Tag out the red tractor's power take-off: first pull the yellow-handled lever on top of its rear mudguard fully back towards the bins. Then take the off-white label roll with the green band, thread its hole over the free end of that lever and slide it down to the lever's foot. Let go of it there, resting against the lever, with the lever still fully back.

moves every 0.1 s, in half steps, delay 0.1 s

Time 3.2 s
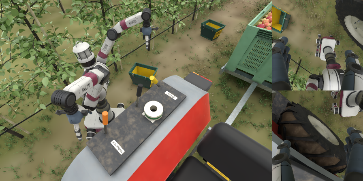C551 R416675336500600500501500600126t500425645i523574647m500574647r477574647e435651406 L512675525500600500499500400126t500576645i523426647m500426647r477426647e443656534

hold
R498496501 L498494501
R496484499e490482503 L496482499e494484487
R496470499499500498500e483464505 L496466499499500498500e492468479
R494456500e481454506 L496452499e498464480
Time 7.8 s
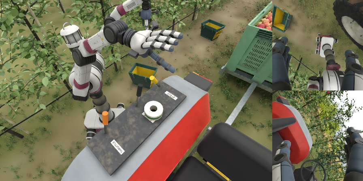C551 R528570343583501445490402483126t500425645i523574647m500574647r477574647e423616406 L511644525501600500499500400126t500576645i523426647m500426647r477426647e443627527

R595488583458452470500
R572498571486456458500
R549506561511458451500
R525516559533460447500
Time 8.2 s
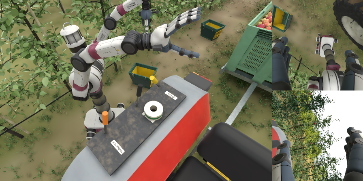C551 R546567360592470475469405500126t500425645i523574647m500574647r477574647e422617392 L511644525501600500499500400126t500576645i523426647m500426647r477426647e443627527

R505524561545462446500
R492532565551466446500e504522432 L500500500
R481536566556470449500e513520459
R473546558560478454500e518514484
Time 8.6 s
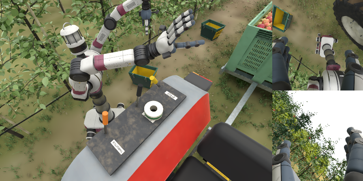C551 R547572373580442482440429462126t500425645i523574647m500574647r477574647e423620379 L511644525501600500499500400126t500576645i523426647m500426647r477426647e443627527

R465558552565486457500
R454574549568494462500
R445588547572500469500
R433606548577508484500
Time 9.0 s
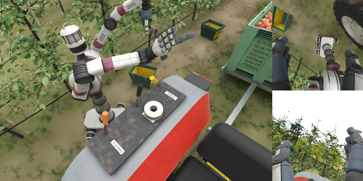C551 R538584383563434458429474434126t500425645i523574647m500574647r477574647e427622382 L511644525501600500499500400126t500576645i523426647m500426647r477426647e443627527

R424620549577514501500
R419628544574514520500
R421630535569508538500
R424634524564498555500
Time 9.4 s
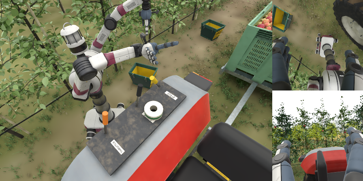C551 R522609392560469426424506435126t500425645i523574647m500574647r477574647e425620384 L511644526501600500499500400126t500576645i523426647m500426647r477426647e443627527

R430634516557488563500
R441626506549480563500
R456612500543474554500
R472588498532476541500
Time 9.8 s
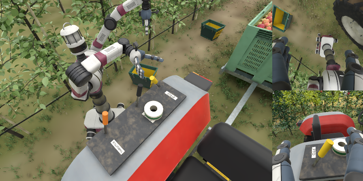C551 R509636395569524432430501429126t500425645i523574647m500574647r477574647e419623370 L511644525501600500499500400126t500576645i523426647m500426647r477426647e443627527

R484560496522482527500
R493530498512492513500
R498510501505498505500
hold
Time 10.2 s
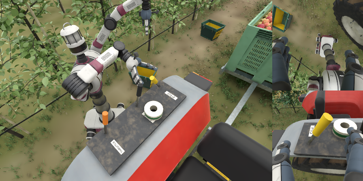C551 R506647394571543444438500422126t500425645i523574647m500574647r477574647e418627363 L511644525501600500499500400126t500576645i523426647m500426647r477426647e443627527

hold
R516504477
R537506456
R557506446
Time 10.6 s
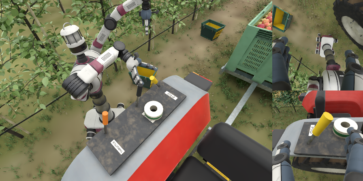C551 R509648391570544444438500422126t500425645i523574647m500574647r477574647e419628361 L511644525501600500499500400126t500576645i523426647m500426647r477426647e443627527

R565506452e529524485
R557502482498500501500
R546496514
R540488538
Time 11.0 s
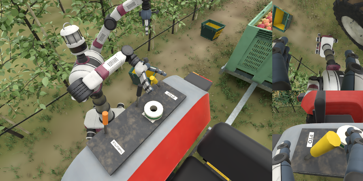C551 R521648384570544444437500422126t500425645i523574647m500574647r477574647e426631362 L511644525501600500499500400126t500576645i523426647m500426647r477426647e443627527

R540484547
R545488549500498500500
R550494552i500495502 L505502503500500500500
R552500552i500493503
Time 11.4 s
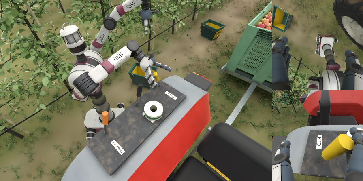C551 R529645393570544444438500422126t500425645i523579644m500574647r477574647e432629372 L511643525501600500499500400126t500576645i523426647m500426647r477426647e443627527

R552504550i500492504
R549508546i500492504
R546514543i500492504 L504502501
R540514537i500491504
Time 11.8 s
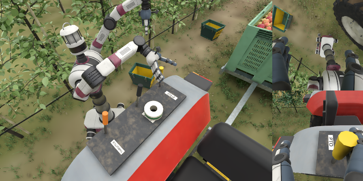C551 R538645402570544444437500422126t500424645i523576645m500575646r477574647e440630383 L511643525502600500499500400126t500576645i523426647m500426647r477426647e443627527

R533512528
R522510519
Rm500497502r500494503
Ri500496502m500495502r500491504
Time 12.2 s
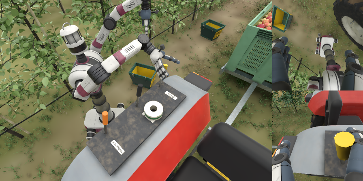C551 R541645406570544444438500422126t500424645i523573647m500578645r477580644e443631387 L510643525502600500499500400126t500576645i523426647m500426647r477426647e443627527

Rm500494503r500490504
R508508506t500504500i500499501m500494503r500491504
R491508496t500505500i500499500m500496502r500493503
R471506485502502501500t500505500i500500499r500495502
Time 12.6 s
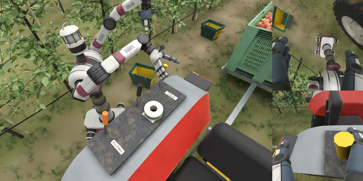C551 R541645406570544444438499421126t500426645i523573647m500577646r477578645e441630385 L511643525502600500499500400126t500576645i523426647m500426647r477426647e443627527

R455490475507512502500t500502501i500499500m500496501r500495502
R451468468510522505500t500511504i500494502m500491502r500491503
R465446456510530507500t500524505i500487503m500485503r500485504
R482438438509534510500t500500499i500497499m500497499r500496500
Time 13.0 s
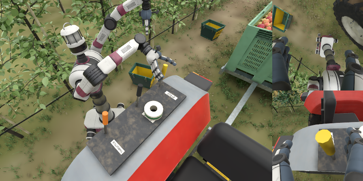C551 R532642400563549440430501428119t500432647i523570648m500569648r477570648e438628384 L511643525501600500499500400126t500576645i523426647m500426647r477426647e443627527

R491450419505536509500t500494498i500503499m500504499r500503499
R490472407502536508500t500501500i500501500m500500499r500500499
R486498400498536507500t500493497i500502498m500502498r500502498
R482520401496536507500t500503500i500497500m500497500r500498500
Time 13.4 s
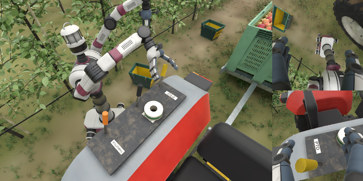C551 R529633382543555428414499448113t500436648i523568648m500567648r477566648e440629387 L511644525501600500499500400126t500576645i523426647m500426647r477426647e443627527

R480542408494536508500t500493498i500501499m500502499r500503499
R474554416493534506500t500495498i500502499r500502499e499508475
R466562424491534505500e487496485
R459560437491532505500e485492492
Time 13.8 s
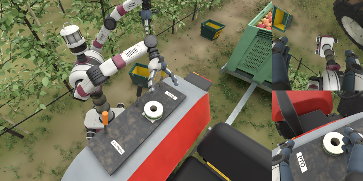C551 R524643363520553418404493472117t500432646i523568647m500567647r477568647e440630382 L512644525501600500499500400126t500576645i523426647m500426647r477426647e443627527

R465546458495524504500m500501500e489492499
R478530475497516503500e494496500
R489512491
hold
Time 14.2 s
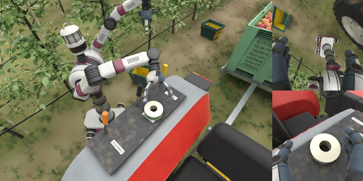C551 R517651355506550413401490487120t500431645i523568646m500568647r477568646e438629381 L511644525501600500499500400126t500576645i523426647m500426647r477426647e443627527

R498500501
hold
R499504498
R493518491
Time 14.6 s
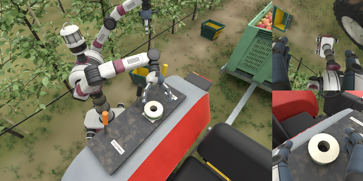C551 R517651355506550413401490488120t500430645i523568646m500568647r477568646e438629381 L511644525501600500499500400126t500576645i523426647m500426647r477426647e443627527

R485532485
R482542480
R482544482
R487540489499502498500
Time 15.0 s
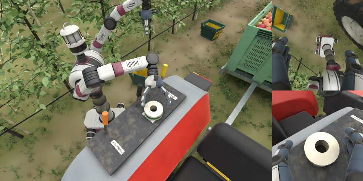C551 R514658351506550413401490487120t500430645i523568646m500568647r477568646e435629375 L511644525501600500499500400126t500576645i523426647m500426647r477426647e443627527

R490536495
R494532500
R497528503
R499516502502500501500
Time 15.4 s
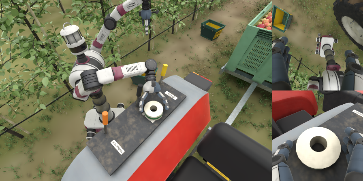C551 R512666351506549413401491488120t500430645i523568646m500568647r477568646e435630373 L511644525501600500499500400126t500576645i523426647m500426647r477426647e443627527

hold
hold
Rt500505500i500495500m500496500r500495500
Rt500512500i500488500m500489500r500488500
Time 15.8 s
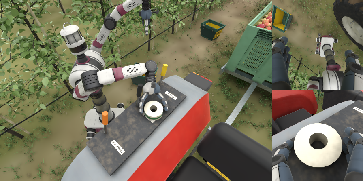C551 R512667351505550414401490488120t500430645i523568646m500568647r477568646e435630373 L511644525501600500499500400126t500576645i523426647m500426647r477426647e443627527

Rt500512500i500488500m500489500r500488500
Rt500509500i500488500m500489500r500488500
Rt500506500i500488500m500489500r500488500
Rt500505500i500488500m500501500r500488500
